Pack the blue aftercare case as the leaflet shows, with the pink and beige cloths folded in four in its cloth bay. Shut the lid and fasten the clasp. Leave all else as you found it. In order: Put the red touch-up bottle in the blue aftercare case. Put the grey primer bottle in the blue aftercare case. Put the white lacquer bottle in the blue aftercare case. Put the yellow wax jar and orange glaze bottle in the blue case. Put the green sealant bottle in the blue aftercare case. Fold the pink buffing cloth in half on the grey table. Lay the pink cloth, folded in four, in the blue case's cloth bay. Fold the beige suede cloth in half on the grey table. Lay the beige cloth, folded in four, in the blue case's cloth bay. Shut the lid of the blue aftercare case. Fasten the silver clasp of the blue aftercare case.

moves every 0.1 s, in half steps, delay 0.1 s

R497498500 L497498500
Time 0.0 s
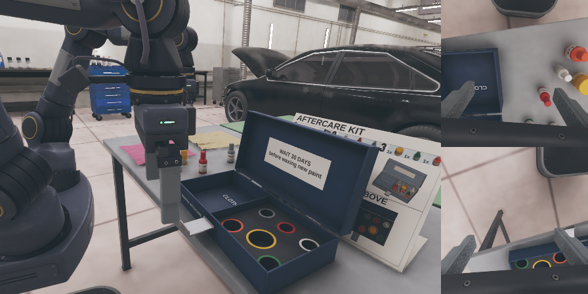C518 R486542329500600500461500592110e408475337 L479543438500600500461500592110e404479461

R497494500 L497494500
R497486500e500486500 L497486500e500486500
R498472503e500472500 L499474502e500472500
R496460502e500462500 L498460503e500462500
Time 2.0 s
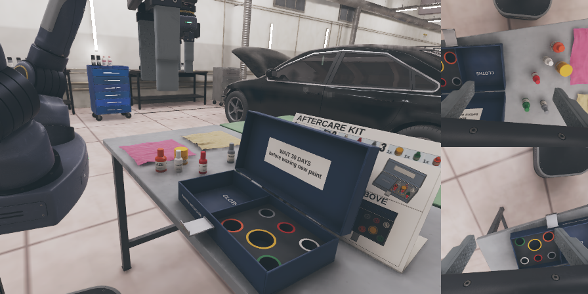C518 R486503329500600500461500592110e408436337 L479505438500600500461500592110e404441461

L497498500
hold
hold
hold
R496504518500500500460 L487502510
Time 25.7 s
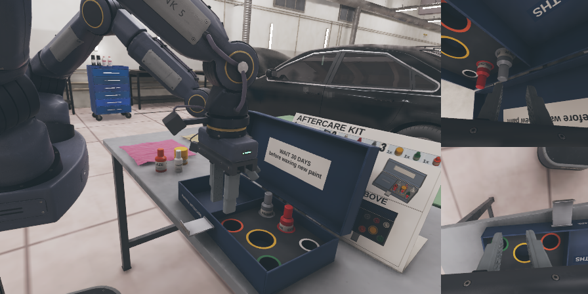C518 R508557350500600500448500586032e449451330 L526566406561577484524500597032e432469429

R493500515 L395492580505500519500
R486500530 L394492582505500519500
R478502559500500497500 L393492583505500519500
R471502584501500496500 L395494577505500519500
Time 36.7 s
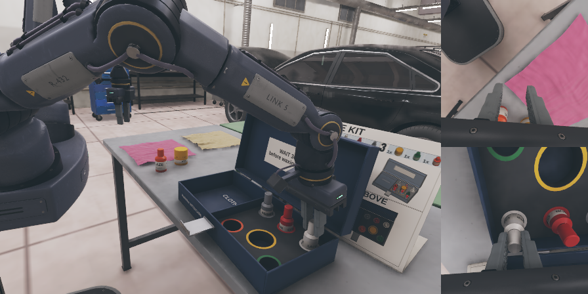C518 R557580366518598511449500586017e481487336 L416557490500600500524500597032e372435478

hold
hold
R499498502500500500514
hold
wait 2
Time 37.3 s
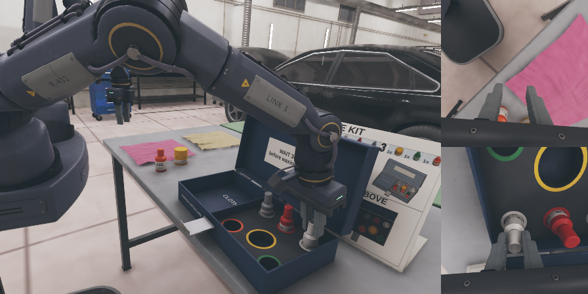C518 R557580366518598511449500586031e481487336 L416557490500600500524500597032e372435478

hold
hold
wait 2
R497486500 L509502495500500497500
R497474500 L523504487499500492519
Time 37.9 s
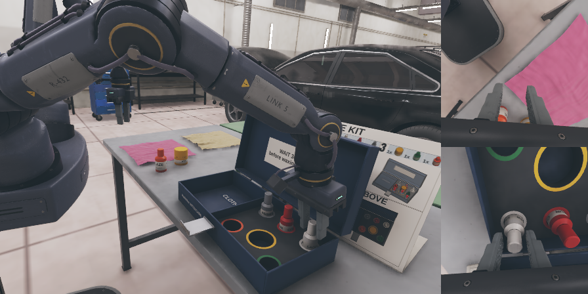C518 R557580366518598511449500586031e481487336 L417557490500600500524500597032e373435477

R497462500 L543510478497500482500
R497456500 L561514469493500477500
R498458499 L578518463492500471500
R498468499 L590520457492500465500
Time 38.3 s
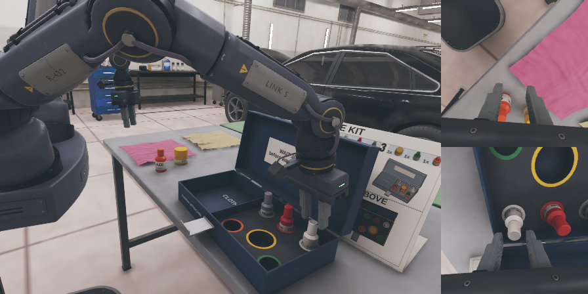C518 R557572366518598511449500586031e479482336 L428560484514599496524500597045e380436477

R498482499 L585518458492500465500
L571512465492500471500
L550508476495500481500
L530504485497500488500
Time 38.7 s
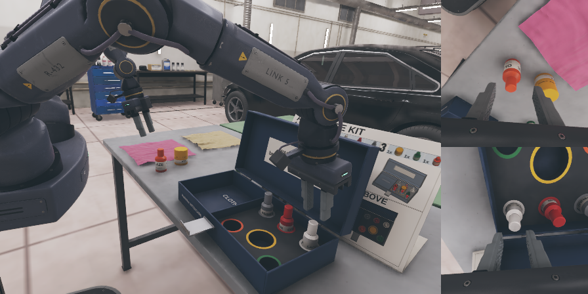C518 R557569366518598511449500586031e478481336 L445564476535593491524500597051e389440483

R497498500 L515500491
L502498497498500496500
hold
hold
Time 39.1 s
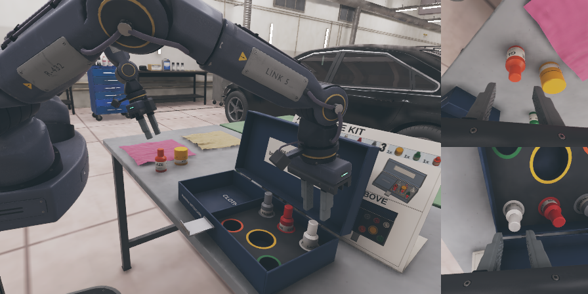C518 R557569366518598511449500586031e478481336 L448564475539591490524500597051e390441485

hold
hold
L499500502
L498502503
hold
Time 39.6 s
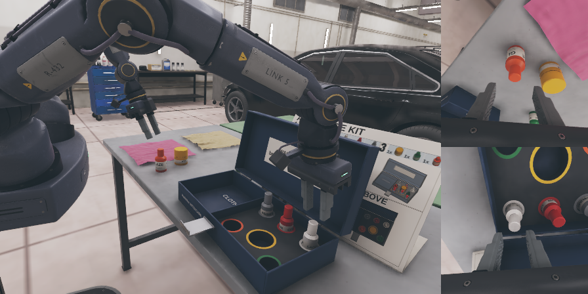C518 R557569366518598511449500586031e478481336 L449564475539591490524500597051e390441486

hold
L497498500
hold
L500502500
L501508498
L507518498
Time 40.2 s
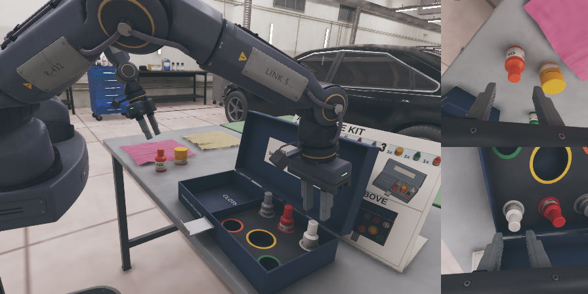C518 R557569366518598511449500586031e478481336 L449565475539591490524500597051e391441486

L511528499
L515538497
L517544495
L517542495
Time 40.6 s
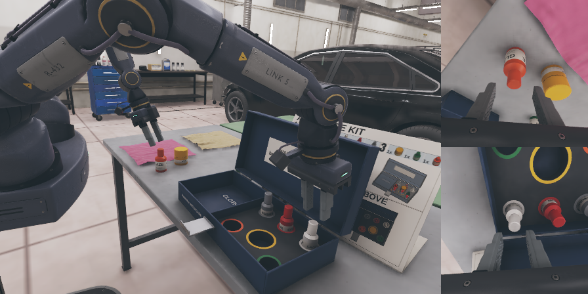C518 R557569366518598511449500586031e478481336 L452573474539591490524500597051e401447490

L514536496
L510526497
L506518499
L503510500
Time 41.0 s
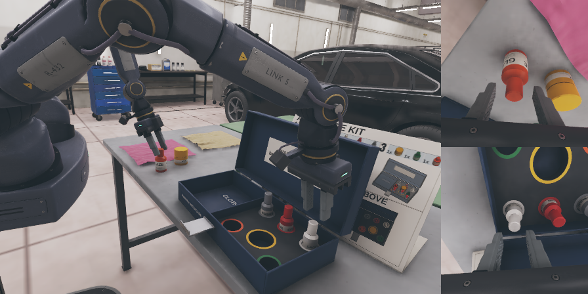C518 R557569366518598511449500586031e478481336 L455580473539591490524500597051e409452492

hold
hold
L497498500500500500460
L497498500500500500460
L497498500500500500460
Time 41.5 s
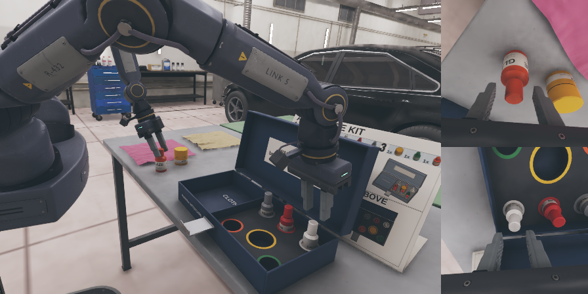C518 R557569366518598511449500586031e478481336 L455580473539591490524500597049e409453492

L497500500500500500460
L497500500500500500466
hold
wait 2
R489498514500500500540 L497488500
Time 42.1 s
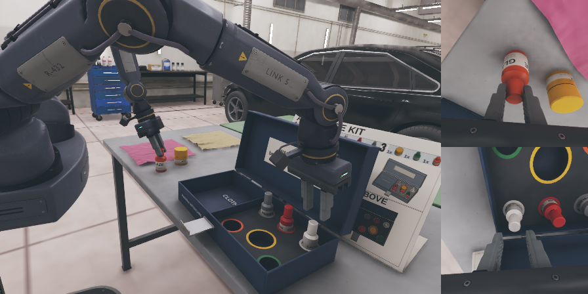C518 R557569366518598511449500586031e478481336 L455580473539591490524500597022e409453492

R478498531499500502540 L497476500
R460496553499500502540 L493458505
R447496576499500502540 L488444511
R434498593498500503537e495472535 L476440530
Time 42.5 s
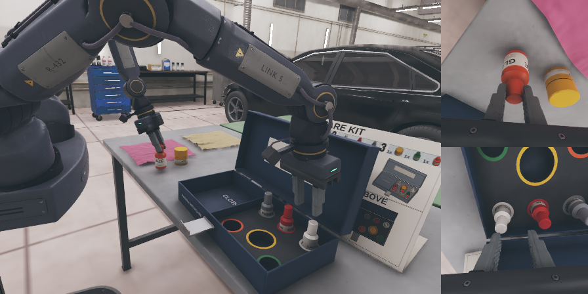C518 R552569374517598510449500586051e477476340 L455574474539591490524500597022e401446488

R429498602496500505500 L463446547
R427498605498500506500 L446456567
R428498604499500504500 L437468580
R426498602498500503500 L433472587
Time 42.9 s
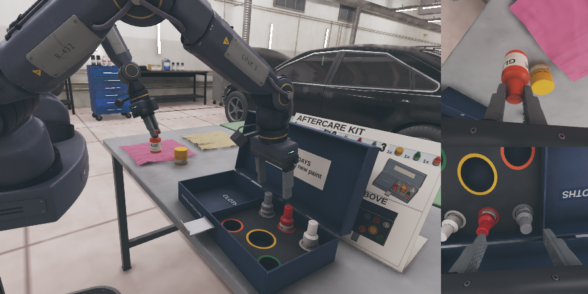C518 R537569397514599508449500586081e476470351 L446563486539591490524500597022e380441493

R426498602496500505500 L432474589e421494503
R427498605 L435478581e441494491
R429500602499500504500 L444482568
R430500600498500506500 L461486549
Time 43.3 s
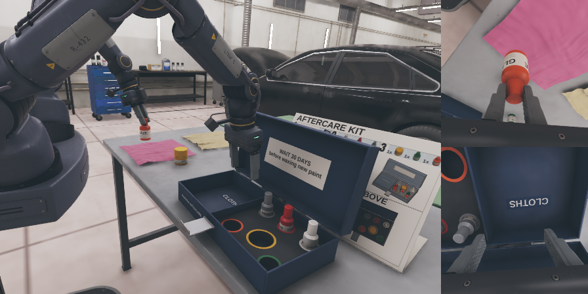C518 R521569420511599506449500586081e475467365 L432558504540591490524500597022e366440492

R428500601e498508570 L476490530
R428500604499500504500 L488494516
R428498604498500506500
R429498602
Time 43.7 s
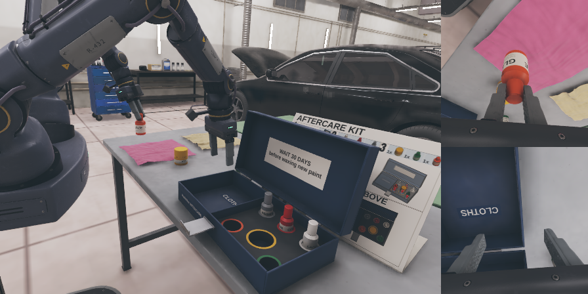C518 R505569442507600504449500586081e473469382 L427556510539591490524500597022e364440491

R426500602498498503500
R429500599498500503500
R428498601499500504500e479530581
R429498602499500504500e476536578
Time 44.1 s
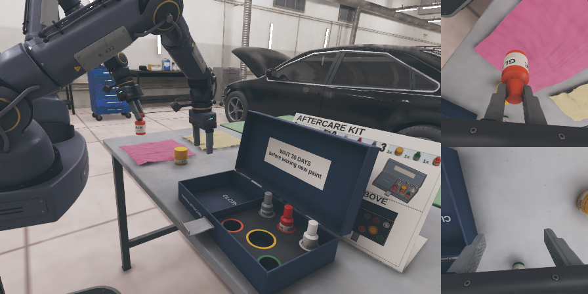C518 R490569466505600502449501586081e468473400 L427556510539591490524500597022e364440491

R432500599499500504500
R434500593499500504500
R442498579499500504500
R458498556 L498498496
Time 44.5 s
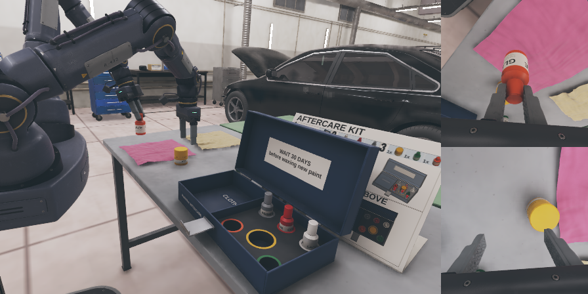C518 R475570487501600500449500586081e461482417 L427556510539591490524500597022e364440491

R474498536
R488498516
hold
hold
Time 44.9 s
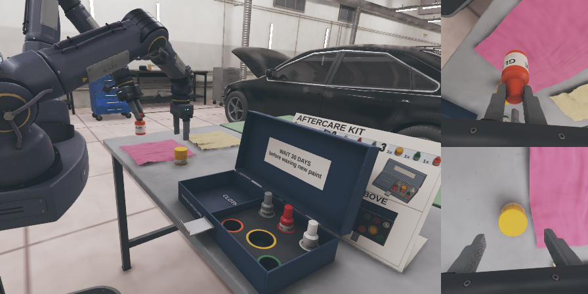C518 R470570494500600500449500586081e458484421 L427556510539591490524500597022e364440491

hold
hold
R501498496 L500498497
L501496496
hold
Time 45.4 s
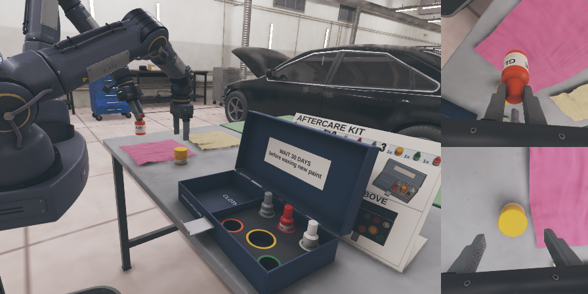C518 R470570494500600500449500586081e458484421 L427556510539591490524500597022e364440491

L498498496
hold
hold
R498506496
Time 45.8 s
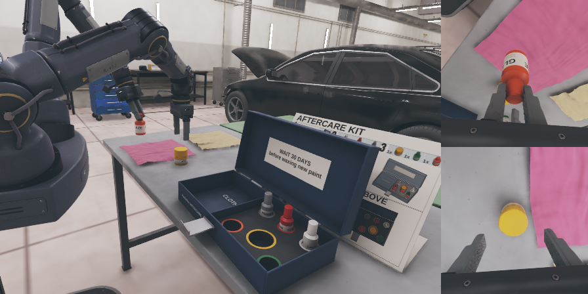C518 R470570494500600501449500586081e458484421 L427556510539591490524500597022e364440491

R499516494
R501526496
R500536497500498500500
R498544496
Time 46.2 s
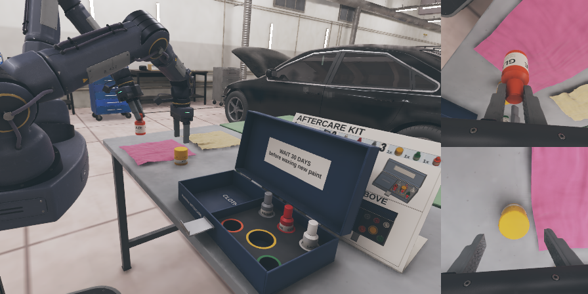C518 R470574494500600500449500586081e459487422 L427556510539591490524500597022e364440491

R499548494500500500500
R499542494
R498536499
R498524499500500500500
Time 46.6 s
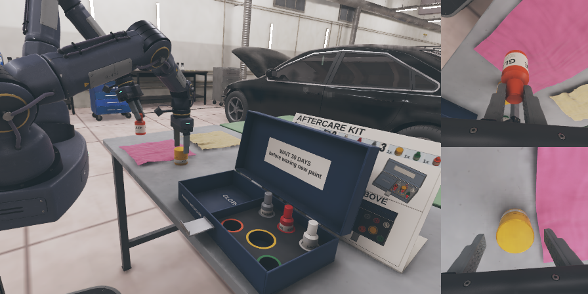C518 R470584493500600500449500586081e459492423 L427556510539591490524500597022e364440491

R498514499
R500504497
hold
hold
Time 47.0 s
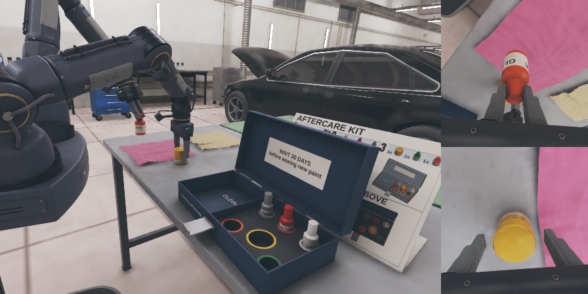C518 R470587493500600500449500586081e459493424 L427556510539591490524500597022e364440491

R498498499500500500460
R498498499500500500460
R497498498500500500460
hold
R500498497500500500460
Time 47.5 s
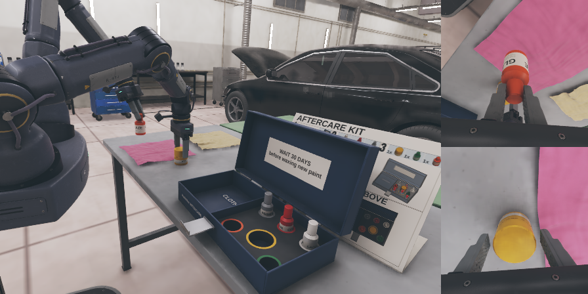C518 R470587493500600500449500586056e459493424 L427556510539591490524500597022e364440491

R500498497500500500460
R500498497500500500490
R500498497500500500490
R500498497500500500490
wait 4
R498486499
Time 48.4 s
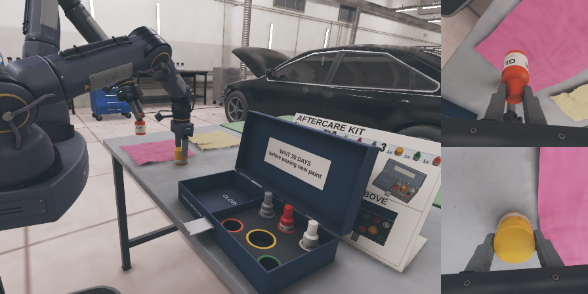C518 R470587493500600500449500586052e459493424 L427556510539591490524500597022e364440491

R500470497
R502452491e507474482
R508438481
R518440461
